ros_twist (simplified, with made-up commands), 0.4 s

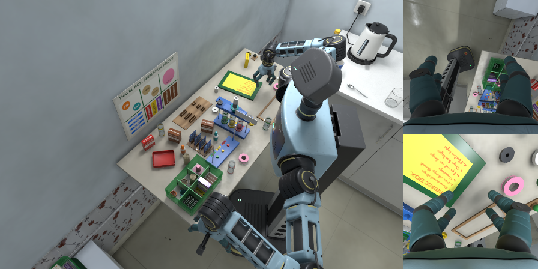R 120 -549 84, -2 0 -100, -94 -33 1, 58, tips 19 -37 131, 19 37 131, -19 37 131, -19 -37 131. L 321 399 320, 0 -1 -100, 94 -34 0, 112, tips 19 66 131, 19 -66 131, -19 -66 131, -19 66 131. Base. Camera 335 632 1190, 6 -57 -82, -99 -13 1

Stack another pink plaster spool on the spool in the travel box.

right_twist: {linear: {x: -0.192, y: -0.093, z: -0.044}, angular: {x: 0.00, y: -0.04, z: -0.16}}
right_gripper: {position: 0.059}
right_thumb: {thumb_x: 0.000, thumb_y: 0.000, thumb_z: 0.000}
right_index: {index_x: 0.000, index_y: 0.000, index_z: 0.000}
right_middle: {middle_x: 0.000, middle_y: 0.000, middle_z: 0.000}
right_ring: {ring_x: 0.000, ring_y: 0.000, ring_z: 0.000}
left_twist: {linear: {x: -0.001, y: 0.000, z: 0.000}, angular: {x: 0.00, y: 0.00, z: 0.00}}
left_gripper: {position: 0.112}
left_thumb: {thumb_x: 0.000, thumb_y: 0.000, thumb_z: 0.000}
left_index: {index_x: 0.000, index_y: 0.000, index_z: 0.000}
left_middle: {middle_x: 0.000, middle_y: 0.000, middle_z: 0.000}
left_ring: {ring_x: 0.000, ring_y: 0.000, ring_z: 0.000}
cmd_vel: {linear: {x: 0.000, y: 0.000}, angular: {z: 0.000}}
